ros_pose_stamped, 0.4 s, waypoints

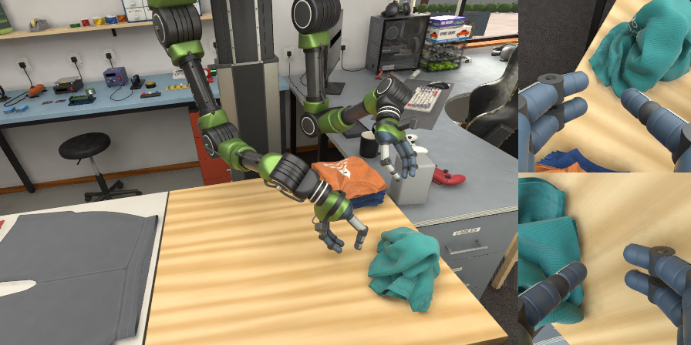R 645 138 61, 24 32 -92, -53 -75 -40, 29, tips 0 -23 145, 12 23 146, -12 23 146. L 531 327 167, 63 12 -77, 37 -91 16, 26, tips 0 22 146, 12 -21 147, -12 -21 146. Base. Camera 1134 -121 632, -83 9 -55, 15 99 -7
right_pose: {position: {x: 0.6453, y: 0.1384, z: 0.0608}, orientation: {x: -0.932, y: 0.300, z: -0.064, w: 0.194}}
right_gripper: {position: 0.0289}
right_thumb: {thumb_x: 0.0000, thumb_y: -0.0228, thumb_z: 0.1448}
right_index: {index_x: 0.0115, index_y: 0.0232, index_z: 0.1464}
right_middle: {middle_x: -0.0115, middle_y: 0.0233, middle_z: 0.1462}
left_pose: {position: {x: 0.5314, y: 0.3270, z: 0.1673}, orientation: {x: 0.918, y: 0.206, z: 0.340, w: 0.012}}
left_gripper: {position: 0.0256}
left_thumb: {thumb_x: 0.0000, thumb_y: 0.0218, thumb_z: 0.1458}
left_index: {index_x: 0.0115, index_y: -0.0209, index_z: 0.1466}
left_middle: {middle_x: -0.0115, middle_y: -0.0209, middle_z: 0.1464}
base: {forward: 0.0000, left: 0.0000, turn_left: 0.000}

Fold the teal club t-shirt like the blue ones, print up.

right_pose: {position: {x: 0.6808, y: 0.1668, z: 0.0557}, orientation: {x: -0.937, y: 0.337, z: -0.033, w: 0.086}}
right_gripper: {position: 0.0316}
right_thumb: {thumb_x: 0.0000, thumb_y: -0.0250, thumb_z: 0.1450}
right_index: {index_x: 0.0115, index_y: 0.0237, index_z: 0.1464}
right_middle: {middle_x: -0.0115, middle_y: 0.0235, middle_z: 0.1471}
left_pose: {position: {x: 0.5314, y: 0.3273, z: 0.1669}, orientation: {x: 0.918, y: 0.206, z: 0.340, w: 0.012}}
left_gripper: {position: 0.0250}
left_thumb: {thumb_x: 0.0000, thumb_y: 0.0217, thumb_z: 0.1459}
left_index: {index_x: 0.0115, index_y: -0.0213, index_z: 0.1466}
left_middle: {middle_x: -0.0115, middle_y: -0.0214, middle_z: 0.1463}
base: {forward: 0.0000, left: -0.0001, turn_left: 0.000}
